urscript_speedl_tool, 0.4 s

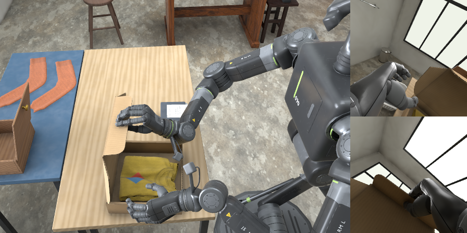R -171 761 685, -99 3 -10, -2 -99 -11, 0, tips 16 42 123, 20 54 127, 3 53 125, -13 51 121, -29 50 110. L -102 841 485, -64 46 61, 69 0 73, 56, tips 15 -11 124, 21 -83 125, 4 -82 125, -13 -83 122, -28 -85 109. Base. Camera 1088, 0 73 69, 100 0 0

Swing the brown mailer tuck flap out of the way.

speedl(in_tool([-0.001, -0.004, 0.005, -0.06, -0.01, -0.01]), a=5) # right
rq_move(254) # right
set_thumb([0.000, 0.000, 0.000]) # right
set_index([0.000, -0.004, -0.003]) # right
set_middle([0.000, -0.004, -0.002]) # right
set_ring([0.000, 0.000, 0.000]) # right
set_little([0.000, 0.003, 0.000]) # right
speedl(in_tool([0.000, 0.000, 0.000, 0.00, 0.00, 0.00]), a=5) # left
rq_move(104) # left
set_thumb([0.000, 0.000, 0.000]) # left
set_index([0.000, 0.000, 0.000]) # left
set_middle([0.000, 0.000, 0.000]) # left
set_ring([0.000, 0.000, 0.000]) # left
set_little([0.000, 0.000, 0.000]) # left
set_base([0.000, 0.000, 0.000])
